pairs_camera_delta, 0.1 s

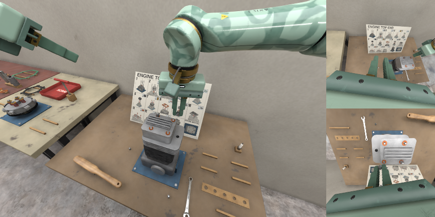R 47 8 383, 0 73 68, -99 -8 9, 9. L -233 -132 302, 41 15 90, 82 38 -43, 15. Base. Head 0 41. Camera 567, 0 -75 -66

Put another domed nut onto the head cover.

R: position x=+0 y=+1 z=-1 rotation rx=-0.3 ry=-0.2 rz=-0.5 grip=-9 | L: position x=+0 y=+0 z=+0 | base forward=+0 left=+0 turn_left=+0.0
